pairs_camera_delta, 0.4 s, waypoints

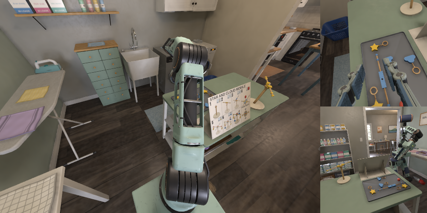R 235 -280 830, 64 26 72, 45 63 -64, 42. Base. Head -27 44. Camera 1501, 0 -72 -70

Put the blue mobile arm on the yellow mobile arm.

position x=-2 y=+114 z=+111 grip=-12 | base forward=+0 left=+0 turn_left=+0.0
